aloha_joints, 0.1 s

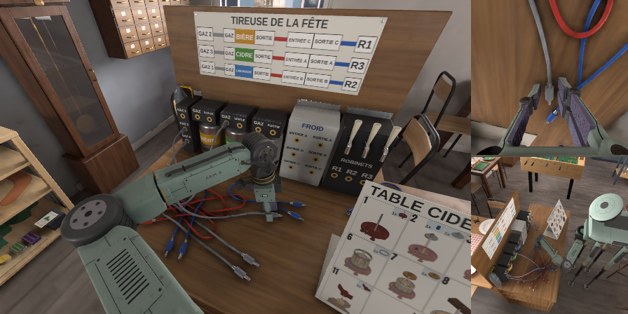R joints -78 87 84 120 -97 -87 34, 638 82 24, 4 -20 -98, 97 25 -1, 30. Torso joints 600. Base. Camera 235 33 561, 72 30 -63, 38 -92 0
[-1.355, 1.513, 1.465, 2.087, -1.697, -1.520, 0.589, 0.25, 0.600, 0.000, 0.000, 0.000]

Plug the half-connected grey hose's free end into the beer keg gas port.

[-1.355, 1.515, 1.479, 2.086, -1.690, -1.507, 0.591, 0.25, 0.601, 0.000, 0.000, 0.000]
